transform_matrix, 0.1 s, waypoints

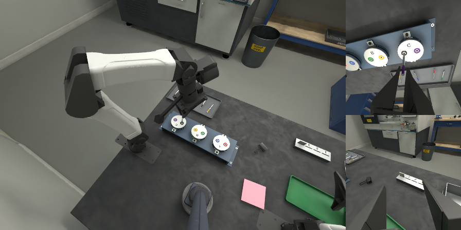R 283 -368 128, 80 53 -27, 58 -80 14, 75. L 222 179 116, 23 -10 -97, 44 90 1, 14. Camera -99 36 633, 48 28 -83, 51 -86 0
right matrix: 0.145 0.577 0.804 0.283 0.268 -0.805 0.530 -0.368 0.953 0.138 -0.271 0.128; gripper: 0.075
left matrix: -0.869 0.439 0.229 0.222 0.426 0.899 -0.104 0.179 -0.251 0.007 -0.968 0.116; gripper: 0.014

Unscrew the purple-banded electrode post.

right matrix: 0.145 0.576 0.804 0.283 0.268 -0.806 0.529 -0.369 0.952 0.138 -0.271 0.128
left matrix: -0.452 0.884 0.121 0.222 0.857 0.468 -0.216 0.179 -0.247 0.006 -0.969 0.116
